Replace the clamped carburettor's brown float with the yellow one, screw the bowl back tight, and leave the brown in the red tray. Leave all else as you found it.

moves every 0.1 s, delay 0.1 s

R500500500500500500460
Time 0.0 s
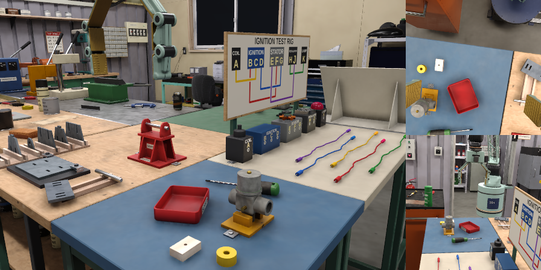C514 R463513409500600500424500565176e373363371

R504502502500498500460
R511505505500496501460
R523511511501489502460
R535517517502480503460
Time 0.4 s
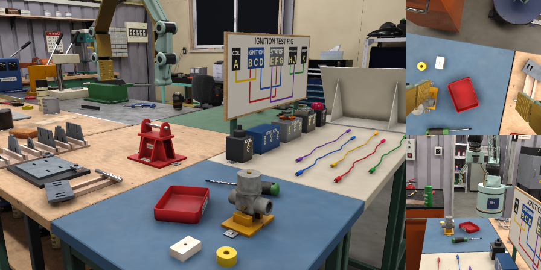C514 R466515411499600500422499562146e375364372

R543523521503472503460
R547525523504469503460
R547525524505468502460
R548526524506468502466
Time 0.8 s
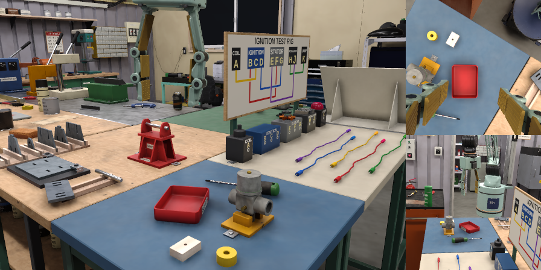C514 R483523419492600502404492527088e393377378

R547527524507468501500
R548528523508468501500
R546528523508469500500
R546529523508469500500
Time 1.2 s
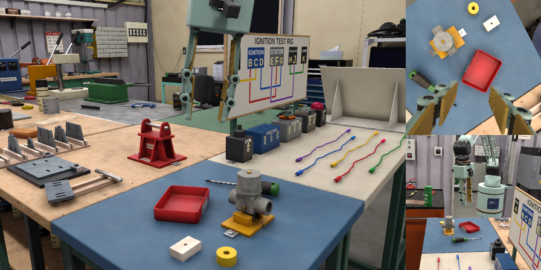C514 R502534429486599506403487481061e413396385

R543528522509470499500
R542527520509471499500
R539528518509473499500
R535528518509476499500
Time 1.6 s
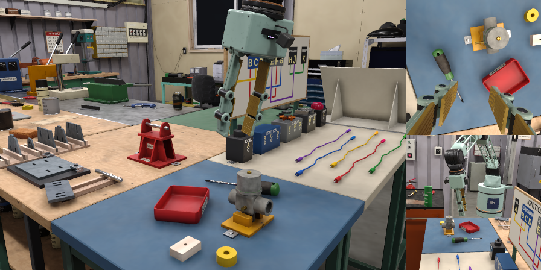C514 R520545437480598509420489441062e430420390

R531526516508478499500
R529526515508480498500
R526530514507482499500
R521532511506486499500
